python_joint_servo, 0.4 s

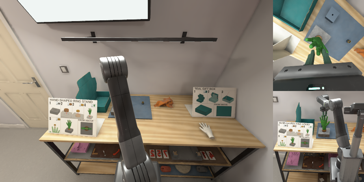R joints -25 42 53 0 85 168, 636 198 291, 0 0 -100, 60 -80 0, 26. Torso joints 509. Base. Camera -78 3 722, 84 2 -54, 2 -100 0
arm.servo_j([-0.439, 0.728, 0.923, -0.004, 1.490, 2.933])
arm.gripper.move(0.026)
torso.move(0.509)
base.move(0.000, 0.000, 0.000)

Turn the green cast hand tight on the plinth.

arm.servo_j([-0.438, 0.719, 0.882, -0.004, 1.540, 2.401])
